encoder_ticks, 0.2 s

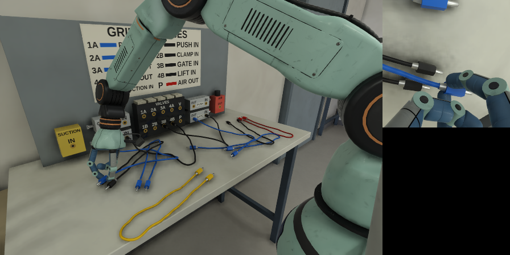R joints -20 48 80 20 49 -112, 500 277 50, -15 27 -95, -44 84 31, 20, tips 0 28 100, 11 2 142, -14 5 144. Torso joints 281. Base. Camera -57 398 413, 72 -59 -37, -63 -77 -1
1815,2597,2964,2280,2601,778,20,0,28,100,11,2,142,-14,5,144,281,0,0,2048

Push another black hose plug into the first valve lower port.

1800,2574,3039,2235,2562,708,5,0,28,100,2,3,138,-2,2,138,281,0,0,2048
